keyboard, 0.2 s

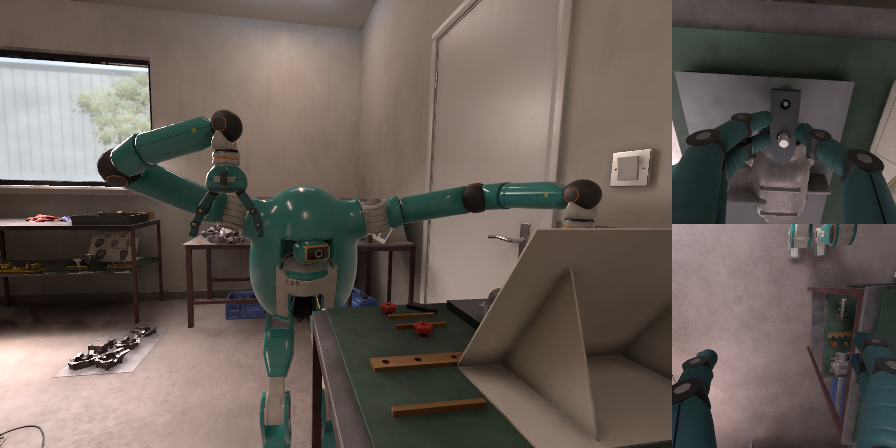R -249 95 725, 0 100 0, 99 0 15, 126, tips 0 -75 146, 12 74 147, -12 74 147. L 563 233 723, 1 100 1, 16 1 -99, 21, tips 0 19 145, 12 -19 146, -12 -19 146. Base. Camera 1178, 0 10 99, 100 -2 0

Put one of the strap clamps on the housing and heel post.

L> x1 thumb 0 12 4 index 0 -9 3 middle 0 -9 3
